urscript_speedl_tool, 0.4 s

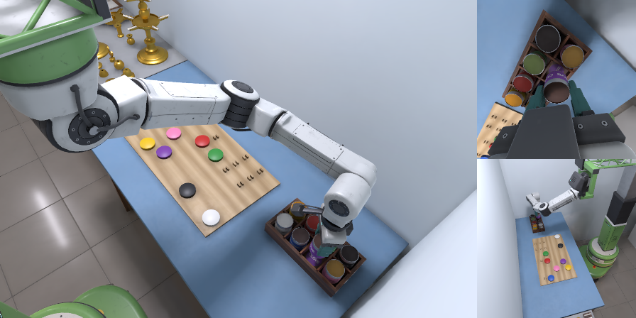R 243 802 367, 0 100 0, -7 0 -100, 48. Base. Camera 935, 2 78 63, 100 -3 0

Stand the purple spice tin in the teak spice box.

speedl(in_tool([0.000, 0.001, 0.064, 0.00, 0.00, 0.00]), a=5)
rq_move(147)
set_base([0.000, 0.000, 0.000])
